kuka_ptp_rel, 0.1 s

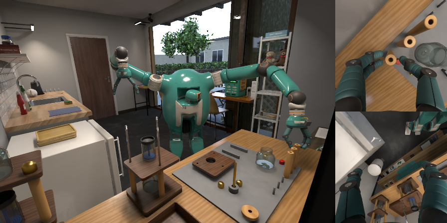R joints 75 127 -43 123 126 -99 -65, 249 -421 1157, 0 -1 -100, 0 100 -1, 126, tips 0 -75 146, 12 74 147, -12 74 147. L joints 102 73 -120 70 -57 45 -97, 585 457 900, 27 -5 -96, -18 -98 0, 35, tips 0 27 146, 12 -25 147, -12 -26 147. Torso joints 476. Base. Camera 1279 -196 1315, -96 3 -28, 5 100 -5

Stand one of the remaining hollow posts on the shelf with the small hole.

L: PTP_REL {A1 -0.06, A2 0.02, A3 -0.02, A4 0.09, A5 -0.04, A6 -0.11, A7 0.04}
L: GRIP(35.7)
